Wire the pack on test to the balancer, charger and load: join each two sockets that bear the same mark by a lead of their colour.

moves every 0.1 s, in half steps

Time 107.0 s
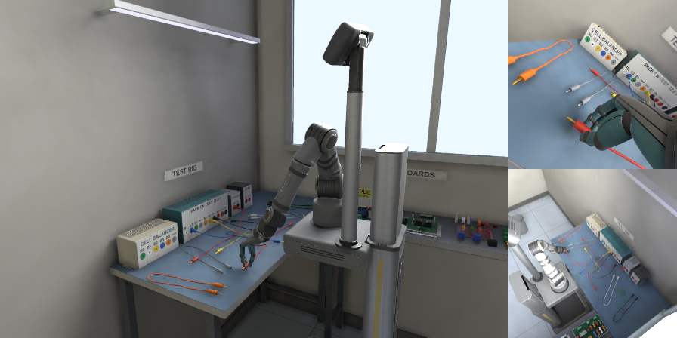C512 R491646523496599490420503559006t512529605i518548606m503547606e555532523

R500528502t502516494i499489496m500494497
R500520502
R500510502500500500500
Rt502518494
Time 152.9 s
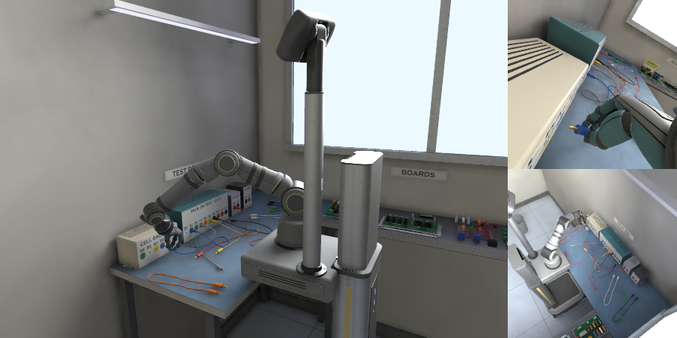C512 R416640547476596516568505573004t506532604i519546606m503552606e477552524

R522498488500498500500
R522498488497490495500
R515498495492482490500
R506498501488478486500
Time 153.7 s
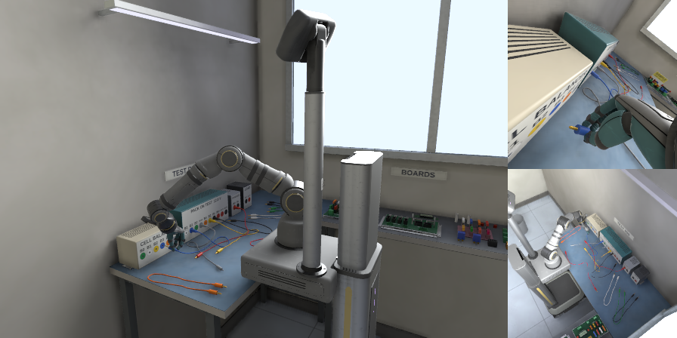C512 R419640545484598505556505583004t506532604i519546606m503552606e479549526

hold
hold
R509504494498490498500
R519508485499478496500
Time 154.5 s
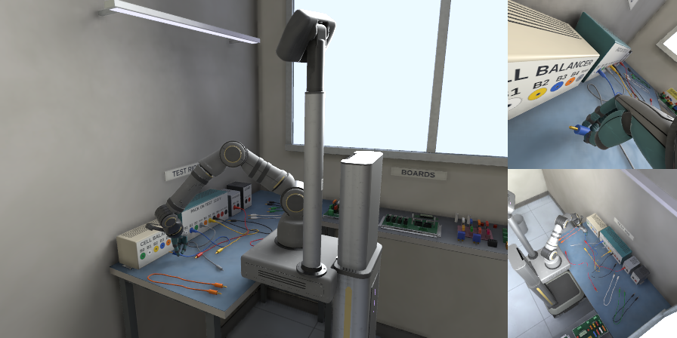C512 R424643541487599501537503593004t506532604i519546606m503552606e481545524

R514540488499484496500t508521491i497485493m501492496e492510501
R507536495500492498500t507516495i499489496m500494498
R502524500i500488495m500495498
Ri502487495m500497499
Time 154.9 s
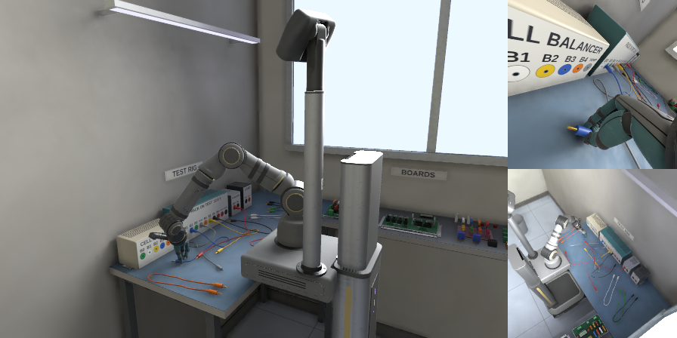C512 R426649539489599500528503596005t505531604i516547606m504550605e480546524

Rt509518494m500495498
Rt509520493i500487494m500495498
R500506502t509522492i499486494m500494498
Rt509523491i499486494
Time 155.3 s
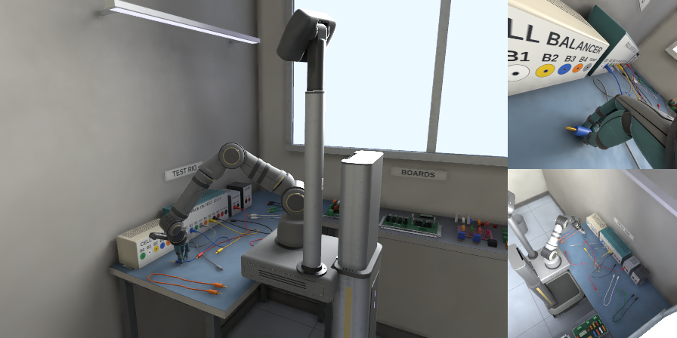C512 R426650539489599501527502596004t505531604i517546606m504549604e480546524

Rt509516494i500491496m500497499
Rt508503499i501501499m500502500
Rt507493500i500509499m500506500
Rt507492500i500510500m500506501
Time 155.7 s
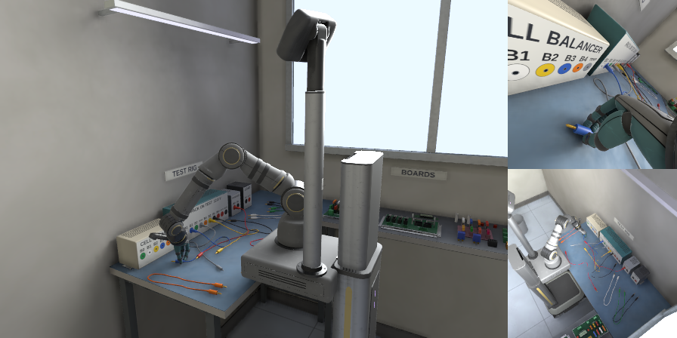C512 R426650539489599500527502596009t508529604i518549605m504552604e480547524

Rt506492500i500509500m500506501
Rt503496500i500504500
Rt500499500
Ri500499500m499504502
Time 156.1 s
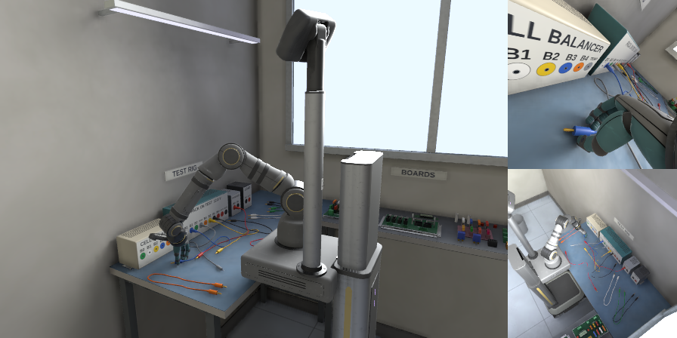C512 R426650539489599500528502596021t514522604i518557605m504554604e480547524

Rt499501500
Rt500504500i500499500m500502501
Rt501509498i500496499m500499500
Rt501513497i499493498m500498500
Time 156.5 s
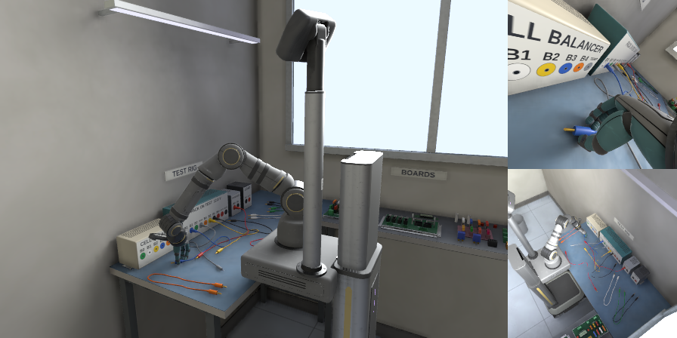C512 R426650539489599500528502596017t513525604i518555605m503554604e480547524

Rt500509498i500495499
Rt500503499i500498500
R502494500t499500500i500499500
R502480500t500499500i499500500
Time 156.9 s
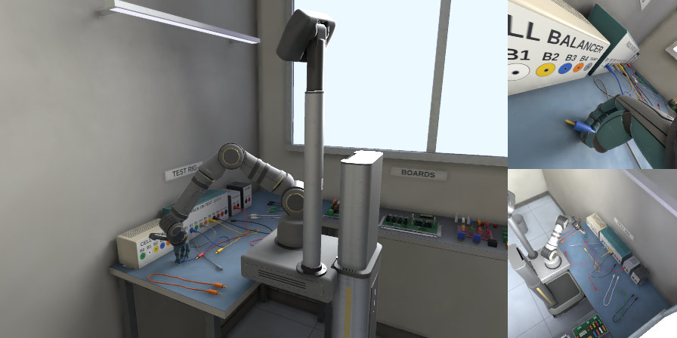C512 R426650539489599501528502596011t513530603i518552605m503554604e480547524

R500464502i500501500
R500448502t500499500m500499500
R500454502
Rt500494502i500503501m500503501
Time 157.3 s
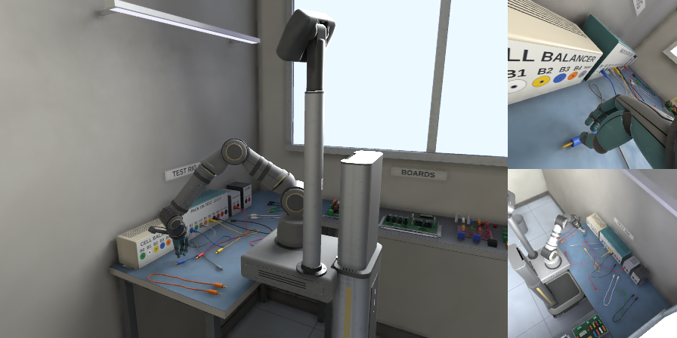C512 R426644539489599500528503596012t513528603i518553605m503553605e483542524

R502490502
Rt500496501
Rm500501500
Ri500499500m500499500
R503490509500494500500t500498500i500502500m500501500
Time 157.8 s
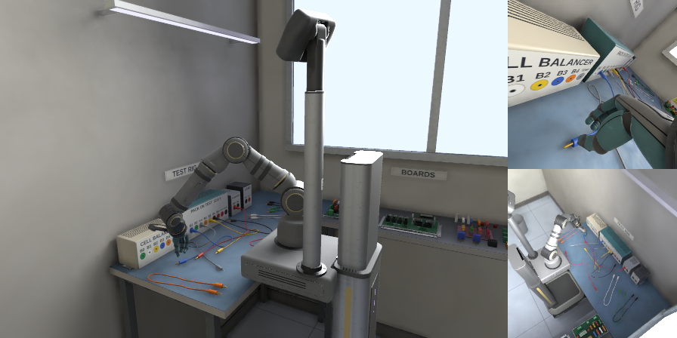C512 R426642539489599500528503596020t513523605i518555605m503556605e484542524

R505476517500484500500
R512466535500472500500
R516466548500462500500
R520474558500456500500
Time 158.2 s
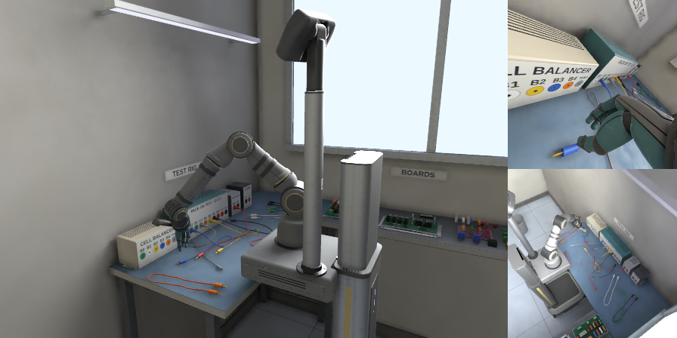C512 R428637543489599499514503599023t513522605i518557605m503557606e489536526

R521480563500454500500
R521484563500452500500
R521486563500452500500
R522490561500452500500
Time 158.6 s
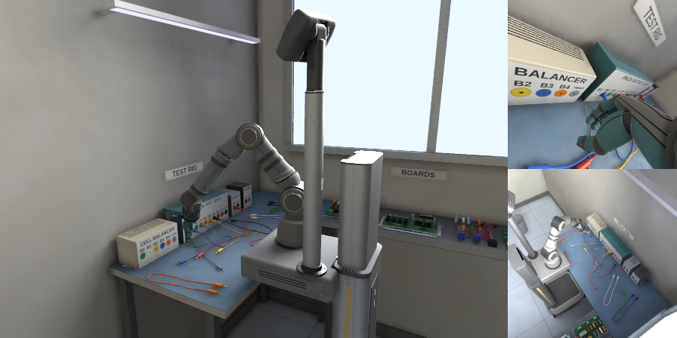C512 R431634554490599496485502599023t513522605i518557605m503557606e497530529

R520492558500454500500
R517494552500458500500
R515494541500464500500
R509496528500472500500
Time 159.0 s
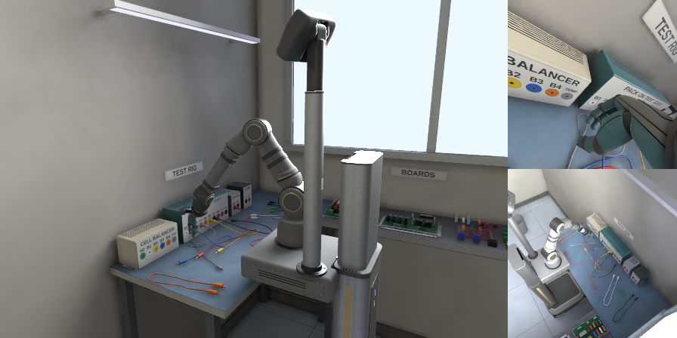C512 R435633563492599494459502591023t513522605i518557605m503557606e503527532

R505498517500482500500
R503500509498490500500
hold
hold
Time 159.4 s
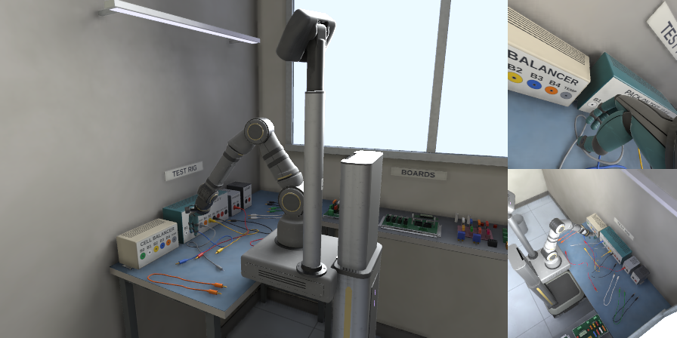C512 R435633565492599492451503587023t513522605i518557605m503557606e504527533

hold
R500484490500498500500t500502500i500499500m500499500
R498472475500494500500i500498500m500498500
R498470443500488500500
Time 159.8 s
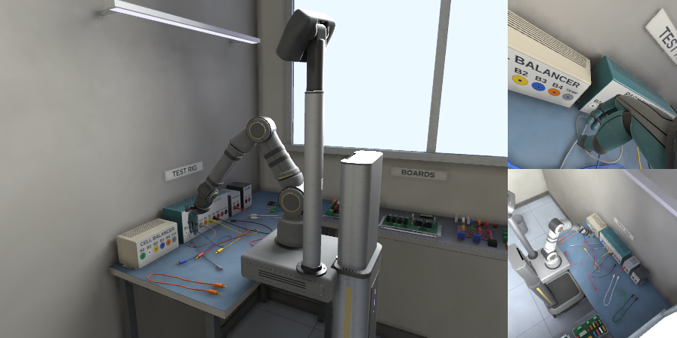C512 R435630563492599492450503586020t513523605i518556605m503556606e505526532

R497482416500482500500
R497508402500480500500i500499500
R497532412500480500500
R499544439500486500500
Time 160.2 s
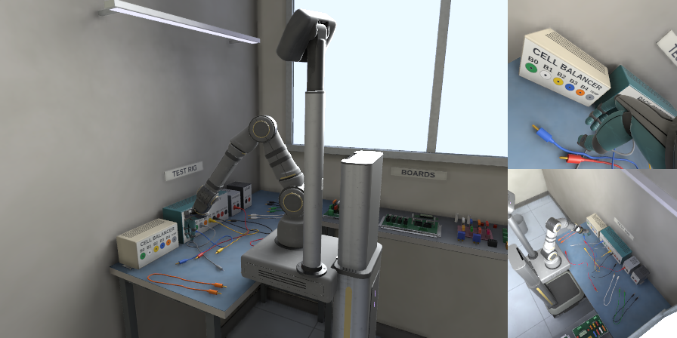C512 R435632547493599492440503580019t513524605i518555605m503555606e507524527

R498542465e471514505
R500532486500496500500
R501522496
R500512500
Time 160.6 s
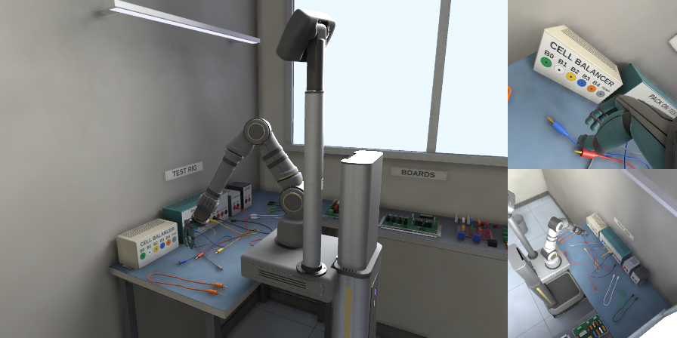C512 R435637543494599492438503578019t513524605i518555605m503555606e502526528

hold
hold
hold
R492512497
R484526489
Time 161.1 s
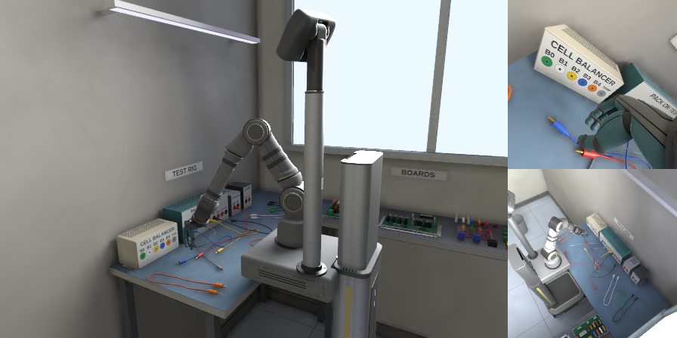C512 R434638543494599492438503578019t513524605i518555605m503555606e501527528

R475542483
R473548481500498502500
R480546486
R487538492
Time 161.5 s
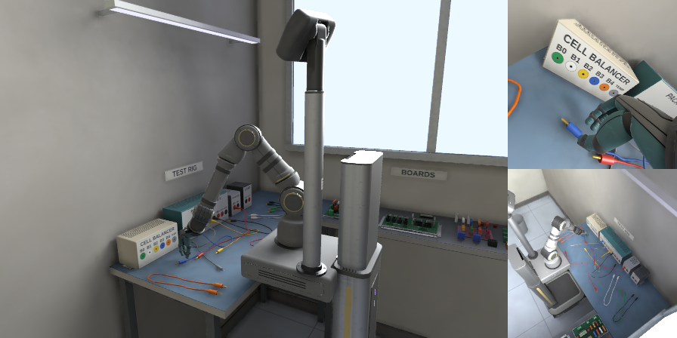C512 R430646540493599492437502578019t513524605i518555605m503555606e494533529

R494530499
R500526500
R502518502
hold
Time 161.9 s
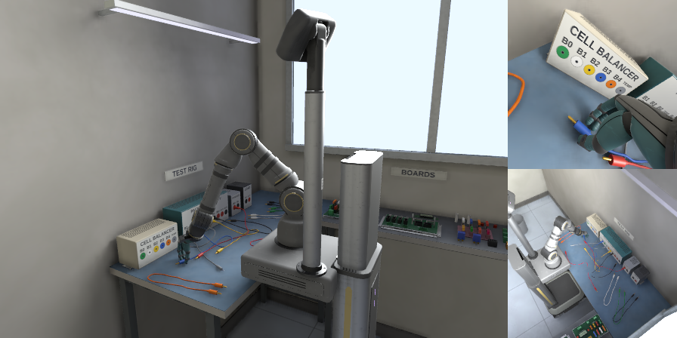C512 R429650540493599492437502578019t513524605i518555605m503554604e490535530

Rm500501501
hold
Rm500502502
Rt500504500i500497500m500500502
Rt500506500i500495500m500497501
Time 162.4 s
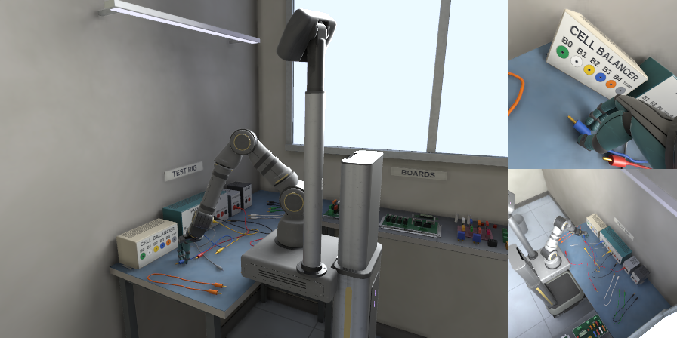C512 R429650540492599492437501578016t513525605i518554606m504554604e490536530

Ri500494500
Rt500506500i500494500m500497501
Rt500501500i500497500m500496501
Ri500499499
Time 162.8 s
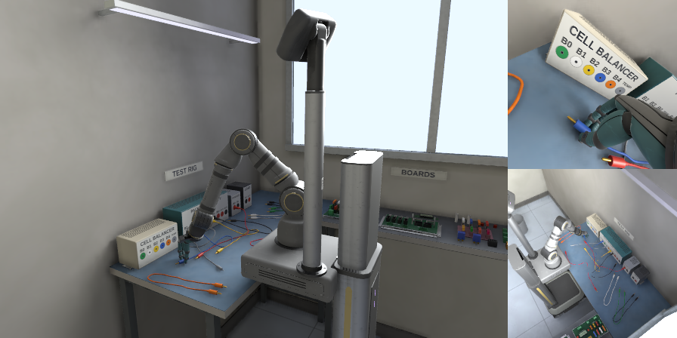C512 R429650540492599492437501578011t513527605i518550606m504552605e490536530

Rm500496500
Rm500495500
hold
hold
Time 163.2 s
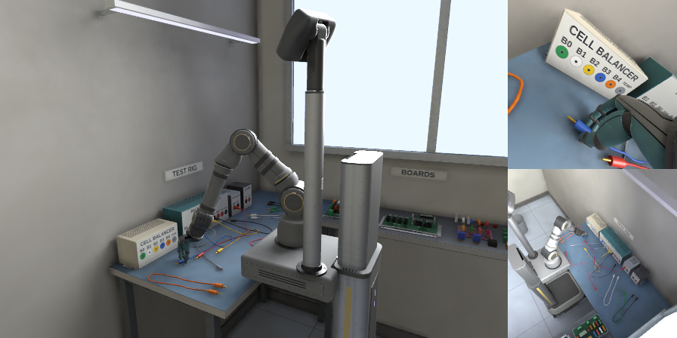C512 R429650540492599492437501578010t513528605i518550605m504549605e490536530

Rm500496500
Rt500506498i500498499m499500500
Rt501514495i500493497m500498499
Rt502521492i499488496m500496498
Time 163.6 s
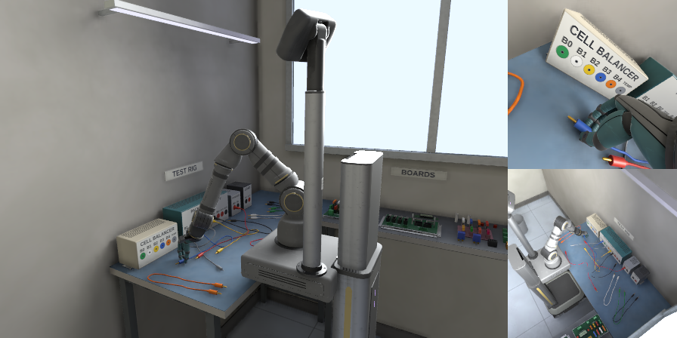C512 R429650540493599492437501578008t513530604i518550605m503549604e490536530

R502502498t502521492i499487495m500494498
R502484498498502500500
R502458498498506500500
R500428502498518500500
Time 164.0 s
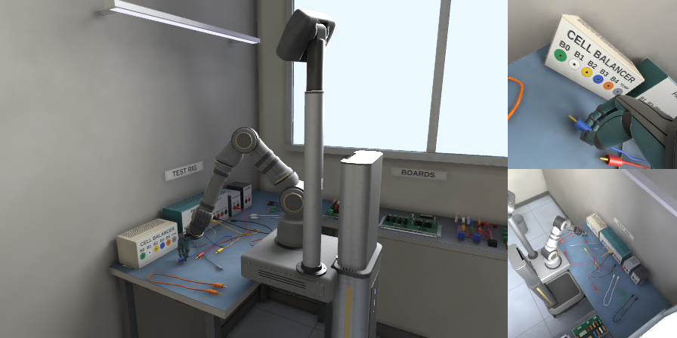C512 R429646540492599492439502579006t513531604i518550605m503549604e492534529

R499414504498532500500
R497422504498542500500t502517493i499489496m501495498
R498438502496546499500t502519492i499488495
R496458501498546500500t502520492i499487495m501494498
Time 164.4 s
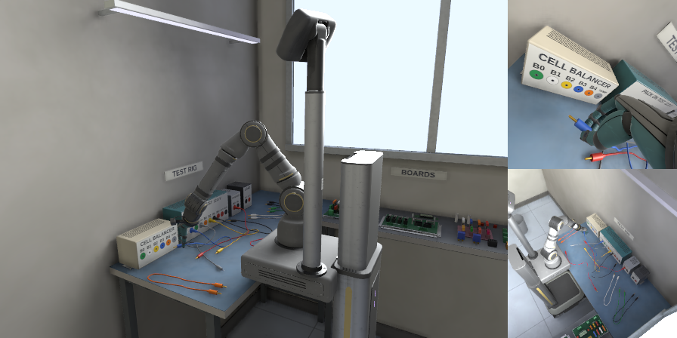C512 R429633540490599492460503592007t513531604i517550605m504549605e499528527

R495470503498546502500t502514495i500491497m500496499
R493480503498546502500
R493486505498546502500
R491494505498546502500
